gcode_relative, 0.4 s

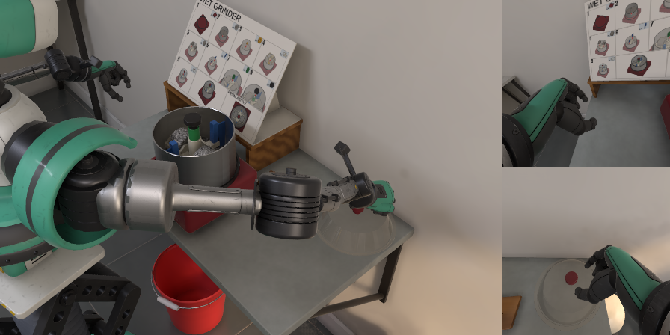R 616 -425 122, 25 36 -90, 81 -59 0, 30, tips 15 16 125, 16 77 125, 7 44 74, -10 40 66, -21 39 59. L 527 320 197, 31 -29 -91, -92 -33 -20, 24, tips 15 -20 124, 15 -74 125, 6 -43 74, -10 -41 66, -21 -39 60. Base. Camera -284 -747 1050, 60 45 -67, 60 -80 0

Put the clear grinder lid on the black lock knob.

T1 G91 G1 X0.0 Y-1.1 Z-0.9 A0.0 B0.0 C0.0 S30.1
T2 G91 G1 X0.0 Y0.0 Z0.0 A0.0 B0.0 C0.0 S24.2
